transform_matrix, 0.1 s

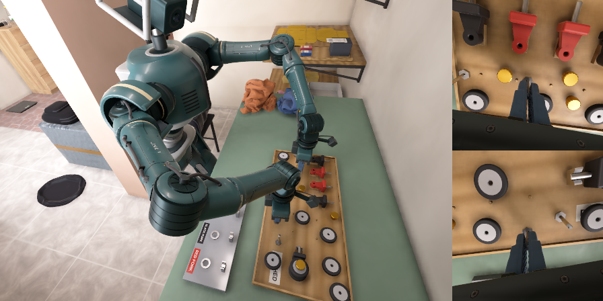R 448 -205 64, 0 1 -100, 14 -99 -1, 5. L 498 31 64, -1 1 -100, -1 -100 -1, 5. Base. Camera 451 -583 703, -28 67 -68, 94 32 -7
right matrix: 0.990 0.144 -0.004 0.448 0.144 -0.990 0.005 -0.205 -0.003 -0.006 -1.000 0.064; gripper: 0.005
left matrix: 1.000 -0.010 -0.007 0.498 -0.010 -1.000 0.007 0.031 -0.007 -0.007 -1.000 0.064; gripper: 0.005
base: 0.000 0.000 0.000

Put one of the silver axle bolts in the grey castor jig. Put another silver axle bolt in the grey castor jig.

right matrix: 0.991 0.135 -0.004 0.417 0.135 -0.991 0.006 -0.222 -0.003 -0.006 -1.000 0.094; gripper: 0.000
left matrix: 0.998 0.068 -0.007 0.467 0.068 -0.998 0.007 0.011 -0.007 -0.007 -1.000 0.091; gripper: 0.000
